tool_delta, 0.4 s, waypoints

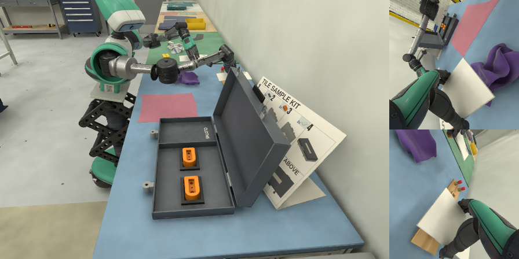R 223 534 1283, 43 90 4, -8 0 100, 96, tips 16 -14 122, 21 113 119, 4 107 125, -13 109 121, -28 104 103. L -8 494 1491, 42 91 3, -8 1 100, 96, tips 16 16 120, 21 -110 121, 5 -103 126, -12 -105 122, -28 -101 104. Base. Camera 627, 0 58 81, 100 0 0

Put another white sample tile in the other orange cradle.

R568473440500500500498t497508502i500497501m500494501r501496501l500500500 L500499499500500500497t497495501i501503501m499508500r500504501l499499499 B500500500
